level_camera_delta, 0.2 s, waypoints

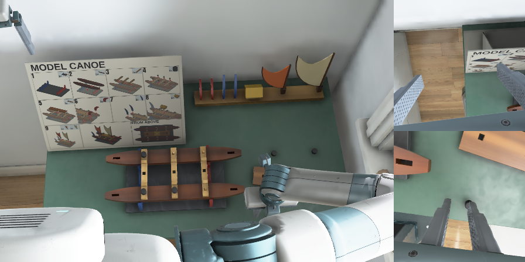R 188 1316 349, 0 100 -1, 100 0 6, 30. L -479 1002 671, 0 100 0, 99 0 15, 128. Base. Camera 1362, 0 91 41, 100 0 0

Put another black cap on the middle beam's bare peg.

R520511496500500500500 L500500500 B500500500
